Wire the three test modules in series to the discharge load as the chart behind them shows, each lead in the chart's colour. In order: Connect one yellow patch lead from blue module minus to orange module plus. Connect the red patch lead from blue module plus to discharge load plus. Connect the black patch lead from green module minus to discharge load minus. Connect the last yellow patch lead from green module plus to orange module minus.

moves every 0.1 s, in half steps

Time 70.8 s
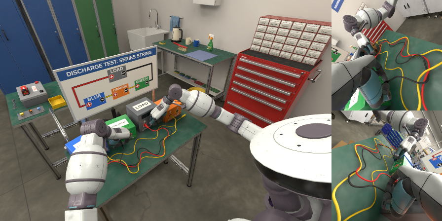C537 R486682454482595523423501437000t526546633i529569636m509556578e615669440 L438680407481596523422499438000t524457633i527430635m509444579e439666279

L500498500506500503500
L500498500504500504500t502496499
hold
hold
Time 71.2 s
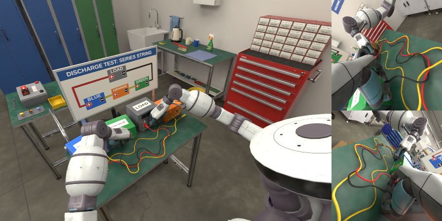C537 R486682454481595523423501437000t526546633i529569636m509556578e615669440 L438680408479594526422500438000t525457633i527430635m509444579e439667278

hold
L499502501501502501500
L496502502504506501500t501493497i501507497
L494502503506506503500t501492497i501508496
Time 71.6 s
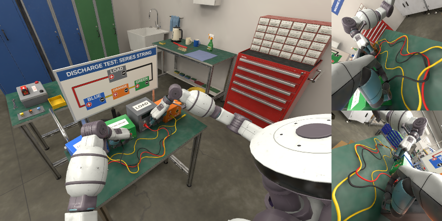C537 R486682454481595523423501437000t526546633i529569636m509556578e615669440 L437680408479594527421500439000t525457633i527430635m509444579e439667278

L492502506504506504500t501490496i502510495
L490502510t501488495i502511494
L489500512500502500500t501487494i502513493
L491500513500502500500t501485492i502515491
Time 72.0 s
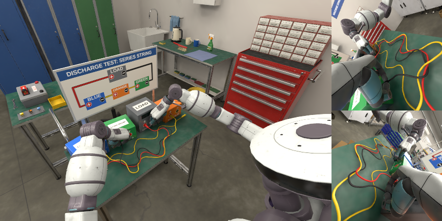C537 R486682454482595523423501437000t526546633i529569636m509556578e615669440 L436680409479593529419500442000t526456633i527430636m509444579e440667279

L489500515t501484492i504516490
L486502515500502500500t500483492i503517490
Rt501518490 L486502515t499483491
hold
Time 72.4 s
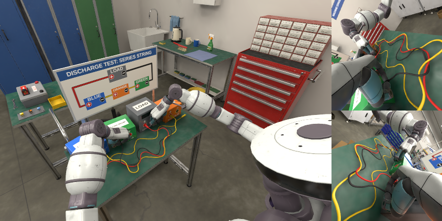C537 R486682454481595524422501437000t526546633i529569636m509556578e615669440 L435680410479593530418500443000t529456633i529430635m509444579e440667281

hold
L492504509
hold
Lt498485492i501515491
L494502503t497487494i500513493
